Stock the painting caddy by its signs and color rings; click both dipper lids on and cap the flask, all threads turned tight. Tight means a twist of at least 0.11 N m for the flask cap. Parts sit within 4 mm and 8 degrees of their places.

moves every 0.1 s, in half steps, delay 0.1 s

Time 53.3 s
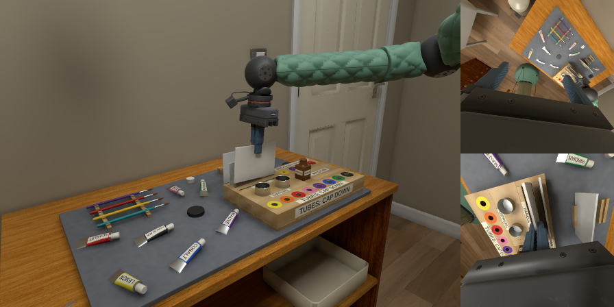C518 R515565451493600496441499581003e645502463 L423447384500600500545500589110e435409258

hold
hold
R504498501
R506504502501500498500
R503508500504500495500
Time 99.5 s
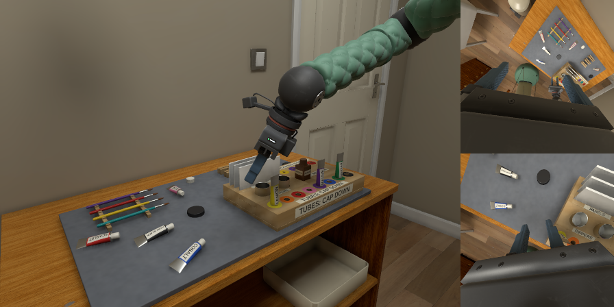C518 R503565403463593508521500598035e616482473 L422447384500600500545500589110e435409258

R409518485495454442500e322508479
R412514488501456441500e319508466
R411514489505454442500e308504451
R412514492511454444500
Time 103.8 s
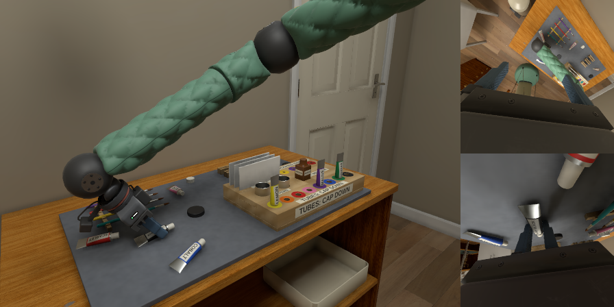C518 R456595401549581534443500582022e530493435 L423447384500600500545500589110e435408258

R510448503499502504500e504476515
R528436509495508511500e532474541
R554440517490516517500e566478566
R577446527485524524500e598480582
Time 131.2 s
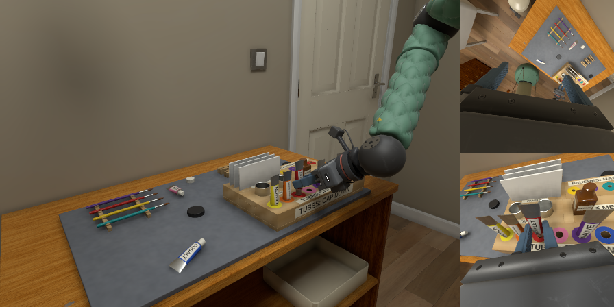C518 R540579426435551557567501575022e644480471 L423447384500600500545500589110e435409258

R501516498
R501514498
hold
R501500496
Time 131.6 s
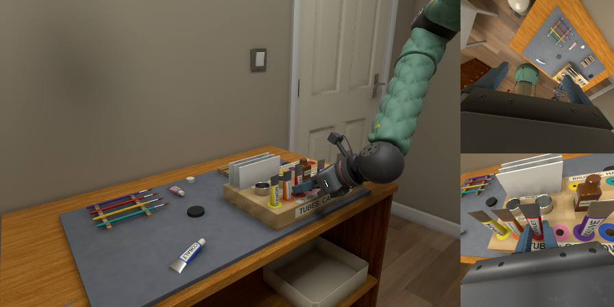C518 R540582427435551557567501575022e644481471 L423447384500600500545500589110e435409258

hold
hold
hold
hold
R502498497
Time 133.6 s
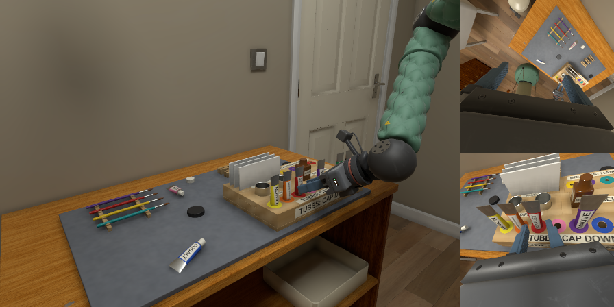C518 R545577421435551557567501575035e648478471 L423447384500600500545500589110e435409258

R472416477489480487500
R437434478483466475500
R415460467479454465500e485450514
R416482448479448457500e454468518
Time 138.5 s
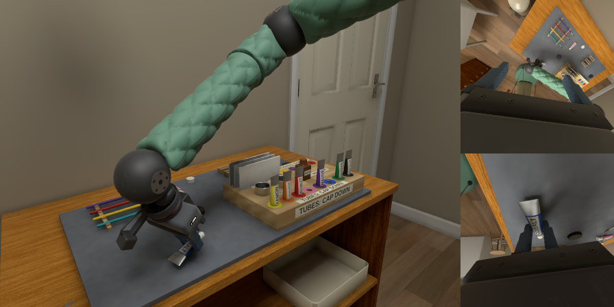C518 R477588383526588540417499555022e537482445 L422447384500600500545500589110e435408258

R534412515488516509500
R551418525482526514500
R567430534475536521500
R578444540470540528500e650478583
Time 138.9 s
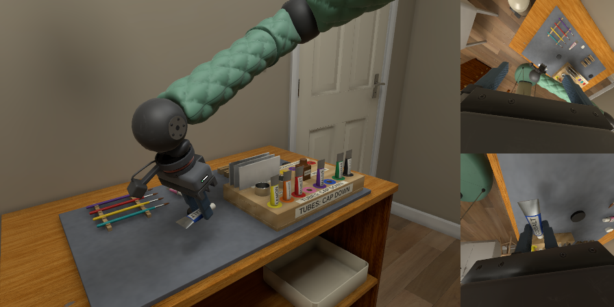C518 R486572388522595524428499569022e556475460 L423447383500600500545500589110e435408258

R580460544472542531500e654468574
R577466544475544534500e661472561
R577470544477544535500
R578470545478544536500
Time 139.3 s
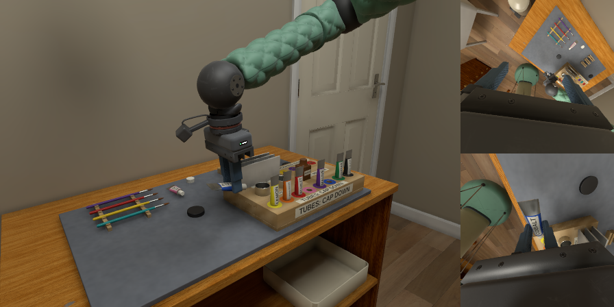C518 R503565397502600502453499588022e592469474 L423447384500600500545500589110e435409258

R576468546483542537500
R575468550486544539500
R575466553489544542500
R580464556492546544500
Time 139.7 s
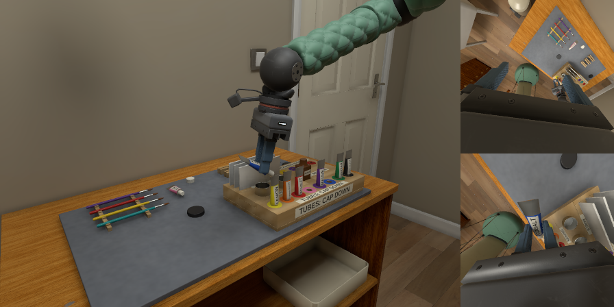C518 R518559408473596495483500598022e633464476 L423447384500600500545500589110e435409258

R579462558497546545500
R580462564501548546500
R574460572504546545500
R562462585508542543500
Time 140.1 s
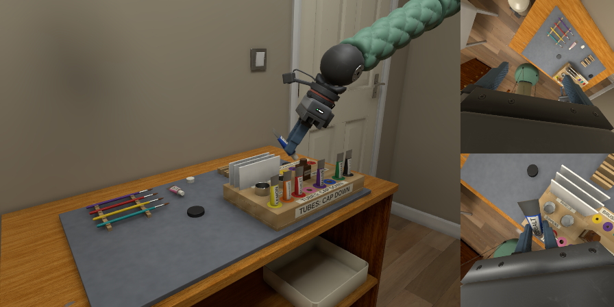C518 R535551422444582509516500599022e667453469 L423447384500600500545500589110e435409257

R555464597510542540500
R559464598513542537500
R570470591516542536500e567468467
R581486572520542537500e549486474
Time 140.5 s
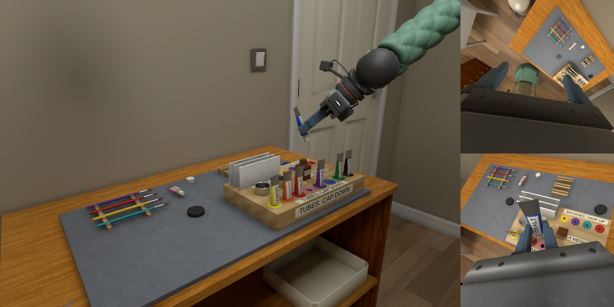C518 R547544442431563534545500589022e686442460 L423447384500600500545500589110e435409258

R587504544521540535500
R582530500518532526500
R565556473516524519500
R537576480511516513500
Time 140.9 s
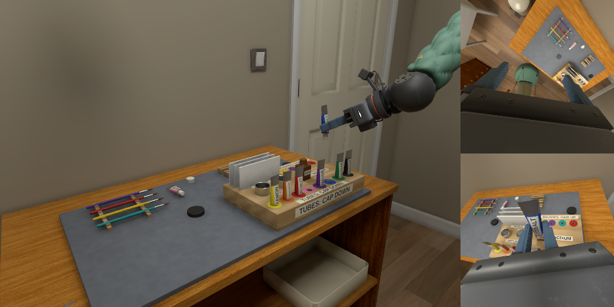C518 R564550445431544557564501577022e686445460 L423447383500600500545500589110e435409258

R518586496507510508500
R506578502
R504562498
R504544495
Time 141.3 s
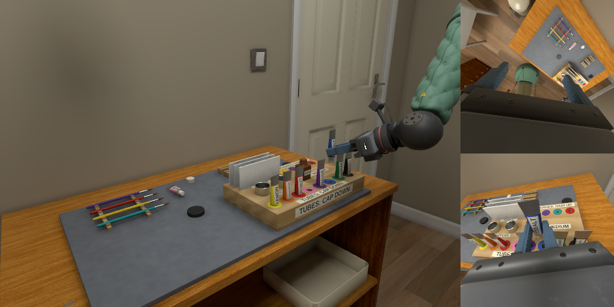C518 R566567446432539562567501574022e673455466 L422447384500600500545500589110e435409258

R504526495
R501510496
hold
hold
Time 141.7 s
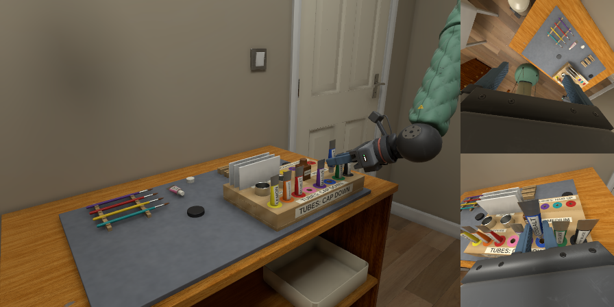C518 R566570445432540562567500574022e670458467 L423447383500600500545500589110e435409258

R500498497
R500502497
R498516499
R498526499e466522510
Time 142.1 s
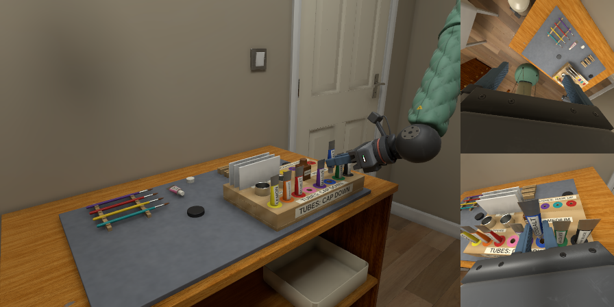C518 R566572445432540562567501574022e669459468 L423447384500600500545500589110e435409258

R498530499
R500524500
R502518497
R502512497
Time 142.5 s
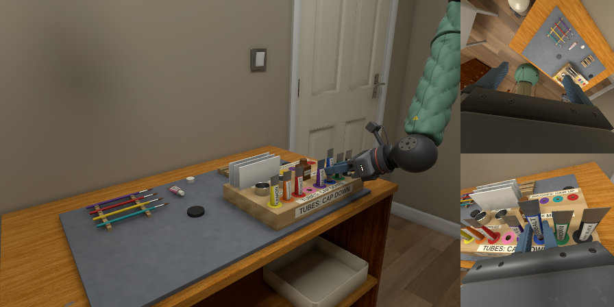C518 R566578446432540562567501574022e664463469 L423447384500600500545500589110e435409258

R502510497
R501514498
R500516497
R500514497
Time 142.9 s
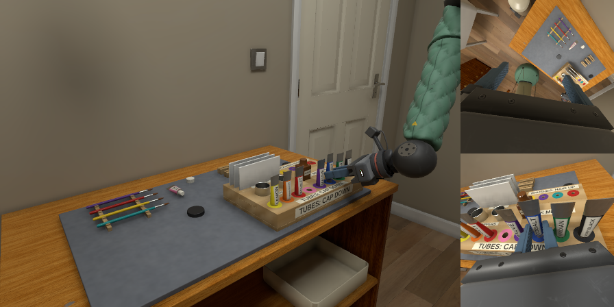C518 R566581446432540562567501574022e662465470 L423447384500600500545500589110e435409258

hold
hold
R501498498500500500512
hold
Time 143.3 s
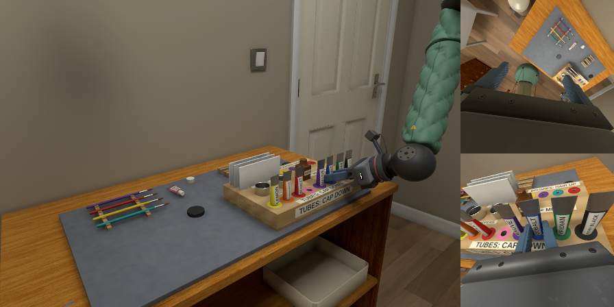C518 R566582446432539562567501574022e661465470 L423447384500600500545500589110e435409258

hold
hold
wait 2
R516488485
R530478473
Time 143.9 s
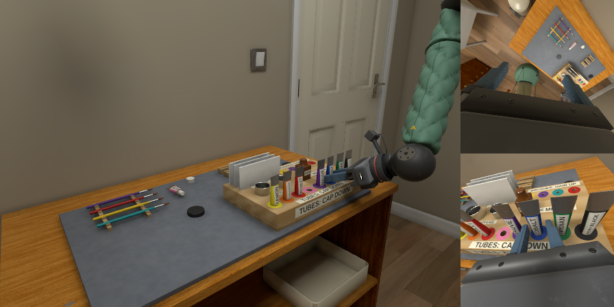C518 R566582446432540562567501574034e662465470 L423447384500600500545500589110e435409258

R539464464
R534448463498500499500
R516424475497502498500
R490408490495502494500
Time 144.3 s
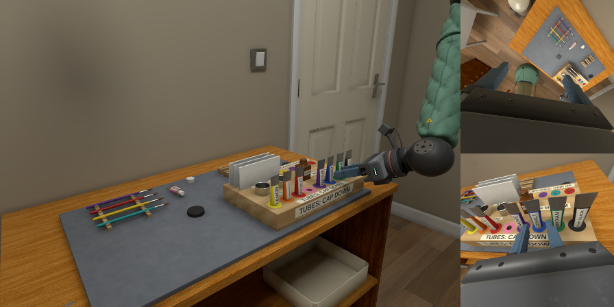C518 R573574439433541561568501574034e671459467 L423447384500600500545500589110e435409258

R456412502488502486500
R432430512481502481500
R413452513475504477500
R405472514473504473500
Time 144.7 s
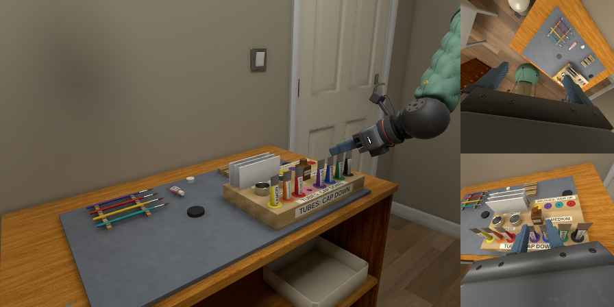C518 R562558440439554558569501572034e677451465 L423447383500600500545500589110e435409258

R399488513471504471500
R398500514470506470500
R398508514470506470500
R399510513470506470500
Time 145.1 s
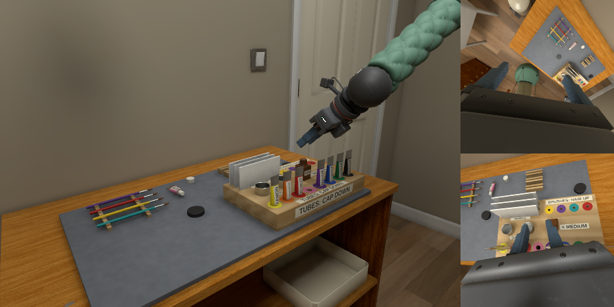C518 R541557444454576546572501569034e662456471 L423447384500600500545500589110e435409258

R400510511469506472500
R400510511469506472500e378522527
R400510511469504472500e372518522
R400508511469504472500e368516517
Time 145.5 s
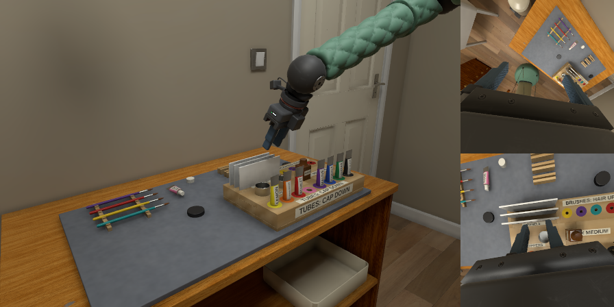C518 R520560448473592529575501566034e640460476 L423447384500600500545500589110e435409258

R403508511467506471500
R400506511469506472500
R400504511467506474500
R403504511467504474500
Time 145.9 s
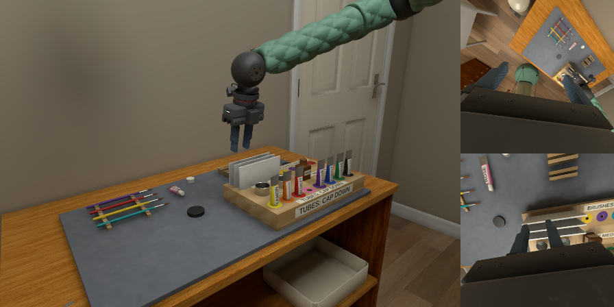C518 R498562451493600507577500564034e614464477 L422447384500600500545500589110e435409258

R400504511467504474500e357528482
R401508509469506475500e351532473
R401514509468506476500e351538463
R404522509469504477500
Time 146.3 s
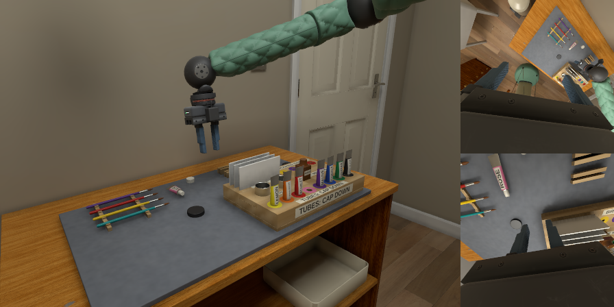C518 R477564454512598483580500560034e587469473 L423447384500600500545500589110e435409257

R414534509473504480500
R426546506476504482500
R448556504482502487500
R467556501490502493500
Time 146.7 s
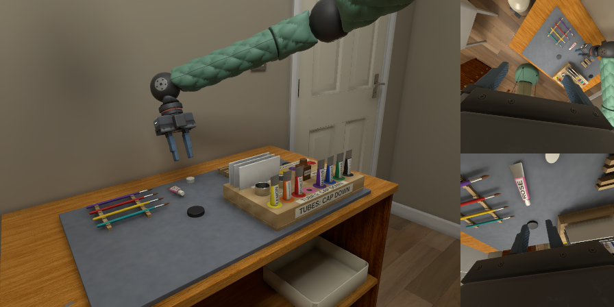C518 R459572456525589463581501558034e563479462 L422447384500600500545500589110e435408257

R487550501498502496500
R498540499e447534464
R503520500e462518474
hold
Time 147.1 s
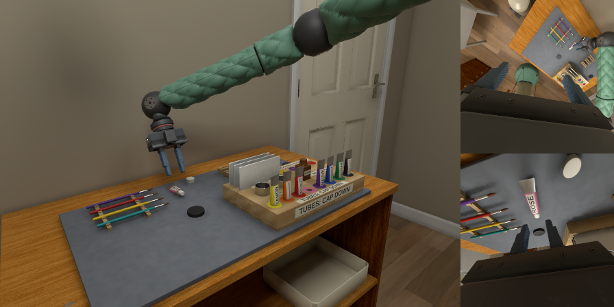C518 R456583456528587460582500557034e558484458 L423447384500600500545500589110e435408257

hold
R501498496500500500500
R501500496500500500497
R502518494500498500500
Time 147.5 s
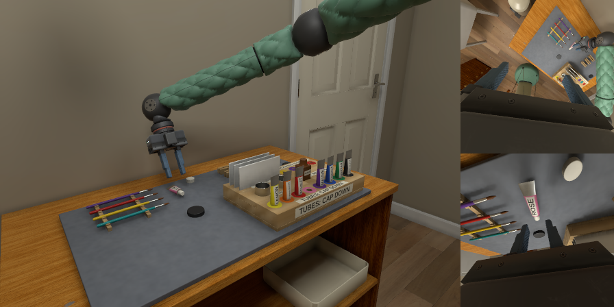C518 R456583456528588460582500557034e558484458 L423447384500600500545500589110e435408257

R503538492
R503548490
R502542494
R502534497
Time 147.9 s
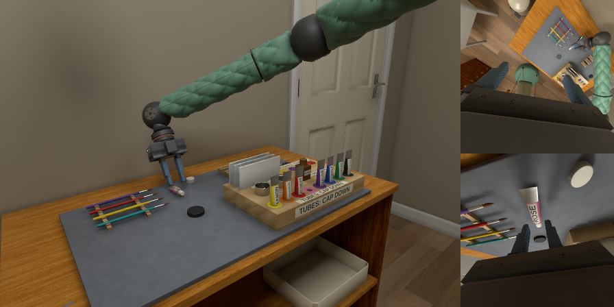C518 R456591455528587460581500558031e555489455 L423447384500600500545500589110e435408257

R502524497
R502512497
hold
hold
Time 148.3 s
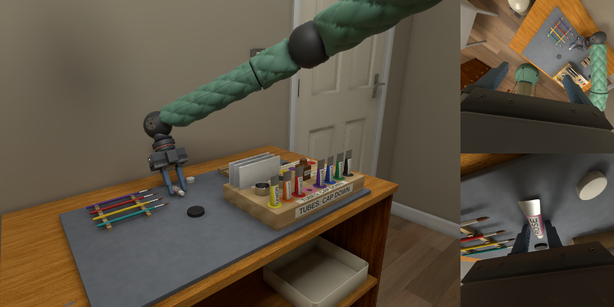C518 R456596455528587460581500558031e554492453 L423447384500600500545500589110e435408257

hold
R501496498500500500497
hold
hold
R502496497500500500497
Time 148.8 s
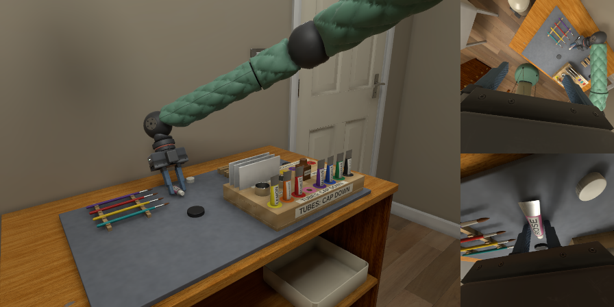C518 R456596455528587460581500558028e554492453 L423447384500600500545500589110e435408257

hold
R502496497500500500497
hold
R502496497500500500497
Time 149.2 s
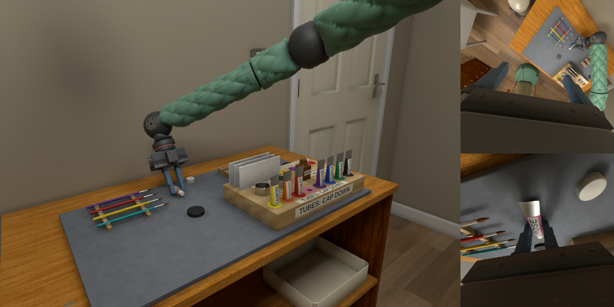C518 R456596455528587460581500558022e554492453 L423447384500600500545500589110e435408257

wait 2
R501486498
R501466498e477492491
R502444497502500501500e489478502
R505426496503500502500e499470512
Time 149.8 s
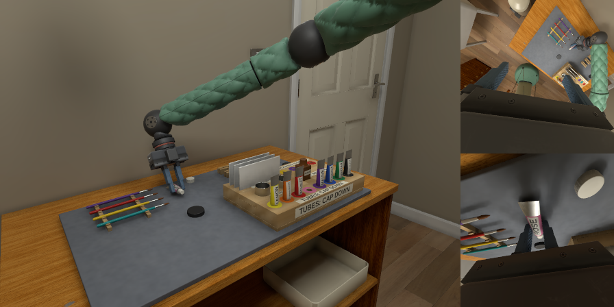C518 R456592455528587460581500558022e556488456 L423447384500600500545500589110e435408257

R515414493506498505500e516464522
R530404493511498508500e543456536
R547406490518498513500e568448545
R566422484526496519500e586448548
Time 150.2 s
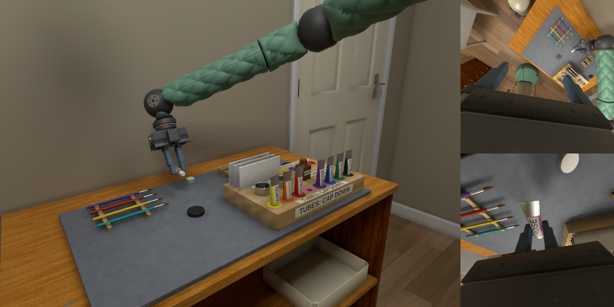C518 R460575454524591466581501559022e570476466 L423447384500600500545500589110e435408257

R581440480532494524500e601452545
R591458478537494527500e609462538
R597474477539494528500e607470529
R599482476539492531500e608478522
